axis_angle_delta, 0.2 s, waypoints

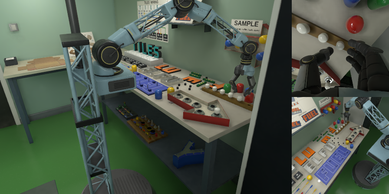R 854 -201 99, -1 -1 -100, 53 -85 0, 42, tips 0 -34 176, 30 31 178, 0 32 178, -30 31 178. Camera -162 -1074 630, 34 84 -42, 92 -39 -4

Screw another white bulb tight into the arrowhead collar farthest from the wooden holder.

position: 0.0 0.0 -0.6; rotation: 0.19 -0.87 -0.46 0.4; gripper: 4.2; thumb: 0.0 -0.1 0.0; index: 0.0 0.0 0.0; middle: 0.0 0.0 0.0; ring: 0.0 -0.1 0.0
